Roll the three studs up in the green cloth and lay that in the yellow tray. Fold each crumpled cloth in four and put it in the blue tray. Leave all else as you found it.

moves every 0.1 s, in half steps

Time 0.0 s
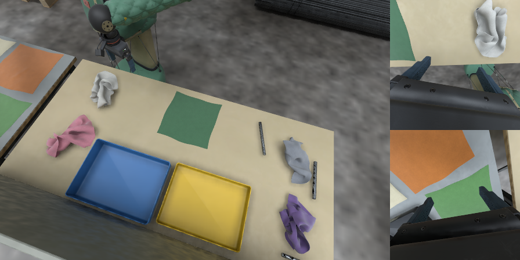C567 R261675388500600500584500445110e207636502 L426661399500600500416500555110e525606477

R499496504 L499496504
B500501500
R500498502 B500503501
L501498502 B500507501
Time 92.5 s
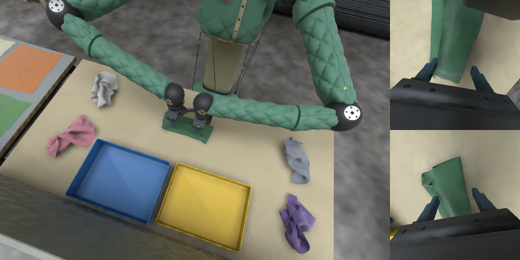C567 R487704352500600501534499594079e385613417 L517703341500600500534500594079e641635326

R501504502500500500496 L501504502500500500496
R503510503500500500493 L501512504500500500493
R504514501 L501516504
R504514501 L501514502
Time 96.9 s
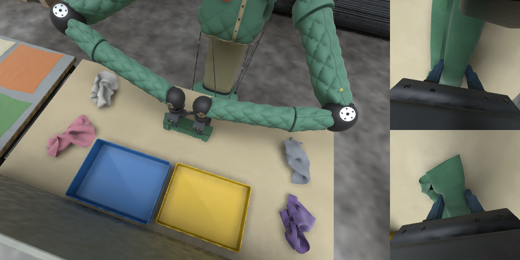C567 R487709351500600500534500594050e386617417 L517710341500600499533500594050e641639327

R500496502 L501494502
R500494502 L501492502
R500490502 L501490502e497494497
R500486500 L502486500e497488495
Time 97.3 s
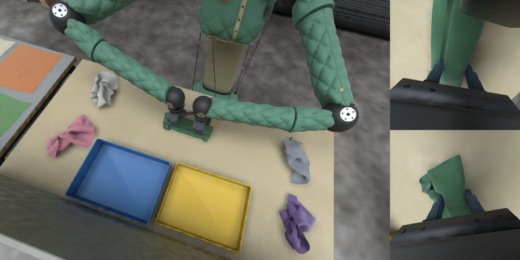C567 R487709351500600500534500594050e386617417 L516709341500600500533500594050e640638327

R500482500 L504482501e499494498
R502480500 L503480503e499496498
R502478500 L504480501
R502480500 L502480500
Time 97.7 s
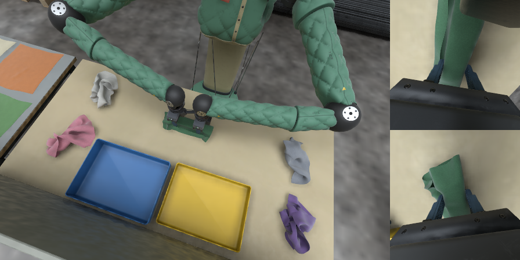C567 R487705351500600500534500594050e386615417 L517706341500600500533500594050e641636326

R500482500 L502484500
L504488501
R502494500500500500500
hold
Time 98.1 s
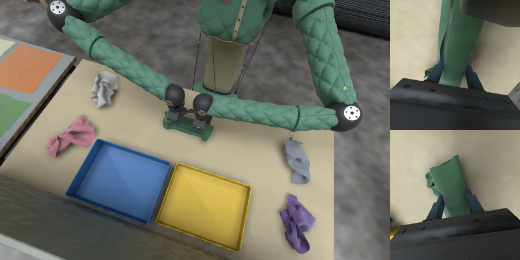C567 R487704351500600500533499594050e386614417 L517704341500600500533500594050e641635326

hold
L501496502
hold
R500494500
R505486495 L507488496
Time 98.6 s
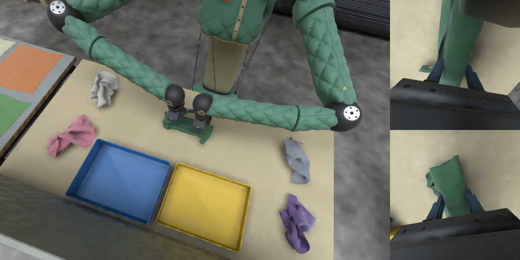C567 R487704351500600501533499594050e386614417 L517704341500600500533500594050e641635326

R513478491 L513478489
R518470486e514486477 L518470486
R519466482 L523466483
R522464479 L524466479
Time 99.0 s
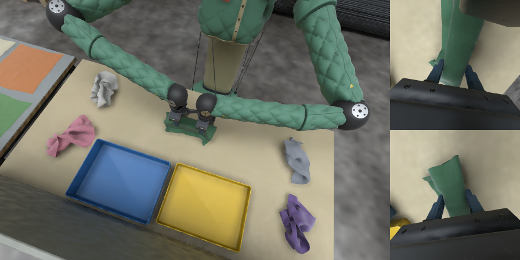C567 R490699348500600501533499594050e388611413 L520699337500600500533500594050e644632326

R523464475 L525464475
R523466475 L525466475
R523472475 L525474475
R523480473 L525482473
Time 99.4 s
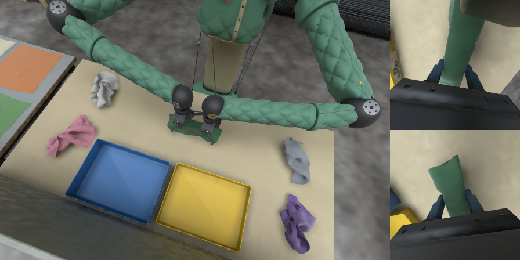C567 R496693341500600501533499594050e392609408 L525693331500600500533500594050e650628327

R524484469 L526484470
R528486464 L530484464500500500500
R530486462e537496458 L532486463
R531486458 L533488461e519490505
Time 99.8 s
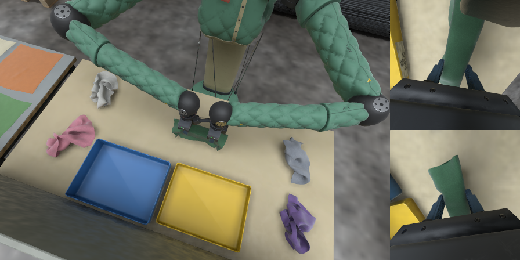C567 R502691333500600501533499594050e398608401 L531691323500600500533500594050e656626328

R530486456 L532486456e519488505
R531488452 L533486453e519486505
R531490450 L533490451
R531490450 L533490451
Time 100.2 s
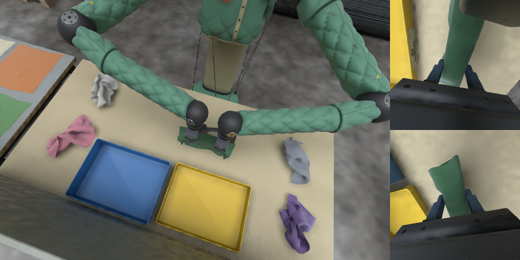C567 R508689323500600501533499594050e406608392 L538690313500600500533500594050e662622330

R529490450 L529488450
R525490449 L527490449
R522490448 L525490449
R519490449 L521490450
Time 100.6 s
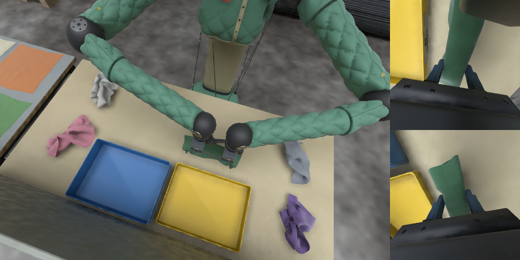C567 R515688310500600501533499594050e414608385 L544688300500600500533500594050e666621331

R515492448 L517492449
R510494451 L512492452
R506494452e540504473 L508492452e482496491
R500494451e539502475 L502494451e476494488
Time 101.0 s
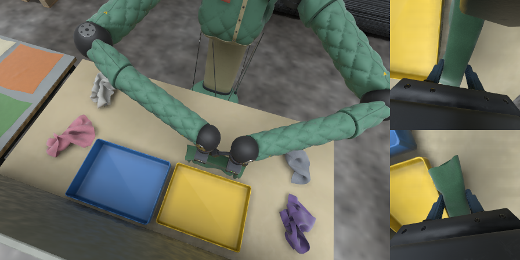C567 R517688300500600501533499594050e422608380 L547688290500600500533500594050e666620331

R496494450 L498494450e472504489
R493496447 L495496447e466508487
R492496442 L494498443e462508486
R492498442 L492500442e460506486
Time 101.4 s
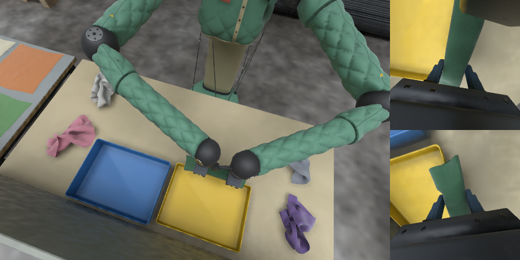C567 R516688288500600501533499594050e428609376 L546688278500600500533500594050e662619329

R490498444 L491500444e456506485
R489500448 L491498446
R488500451 L489498452
R486502459 L488500460
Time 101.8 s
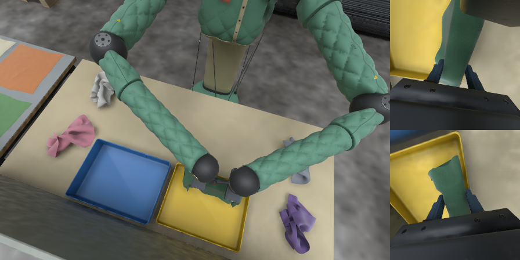C567 R514690275500600501533499594050e435610372 L544690264500600500533500594050e655619326

R486504466 L488502466
R488510472 L488510472
R489518477 L491518477
R489522479 L491522479
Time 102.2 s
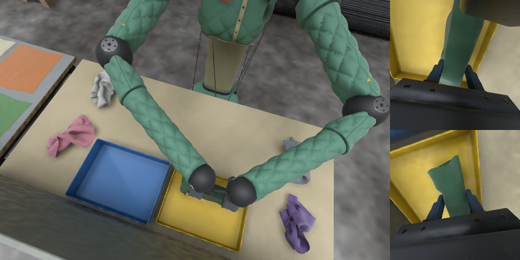C567 R512694268500600501533499594050e439613370 L542693258500600500533500594050e650621325

R489522479 L490522481
R489520479 L491522479
R490520481e543520484 L493520480e457514491
R489518479 L491518479
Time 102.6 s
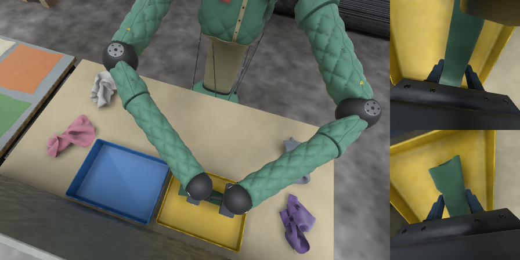C567 R511699264500600501533499594050e443616369 L540699253500600500533500594050e645623324

R489516477 L491514477
R491514479 L491514477
R489514479 L491514479
R490510483 L492510483
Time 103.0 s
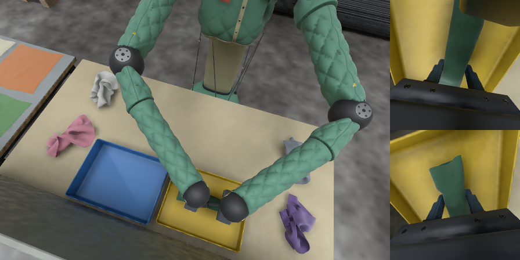C567 R508704258500600501533499594050e448619367 L538704247500600500533500594050e639625323

R493506488 L495506488
R495500495 L497500495
hold
hold
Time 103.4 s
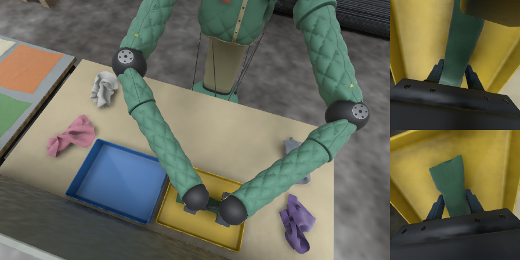C567 R508705256500600501533499594050e450620367 L538705246500600500533500594050e637626323

R495498497 L497498497
R493504488 L495504488
R491508485 L493508486
R491506485 L493508486
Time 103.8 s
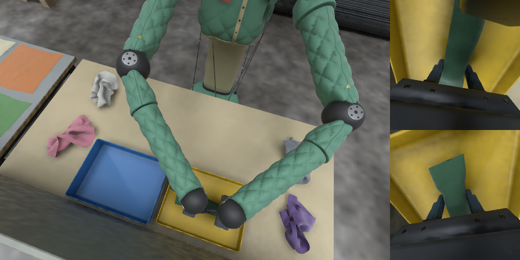C567 R507707253500600501533499594050e453621366 L536707243500600500533500594050e634627323

R494502490 L496504491
R495500495 L497500495
R496500499 L498500500
R496498499 L498500500
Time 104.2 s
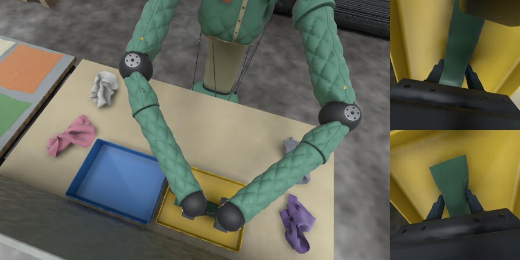C567 R506708252500600501533499594050e455622365 L536708241500600500533500594050e632628323

hold
hold
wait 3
R497498503500502500512 L500498502500500500512
hold
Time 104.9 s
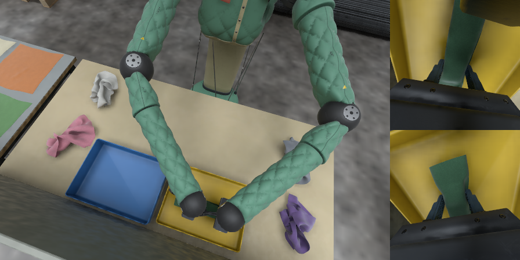C567 R506708251500600501533499594050e456623365 L536708241500600500533500594050e631628323

hold
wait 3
L499498504
hold
hold
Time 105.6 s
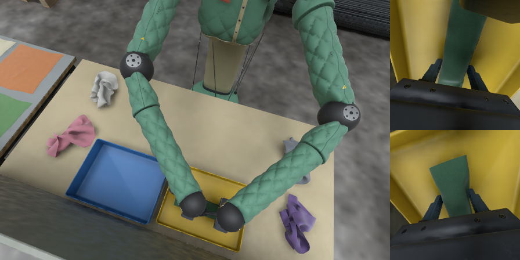C567 R506708251500600501534499594062e456623365 L536708241500600500533500594062e631628323

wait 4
R497496503
hold
hold
R499496504
R499492504 L499494504
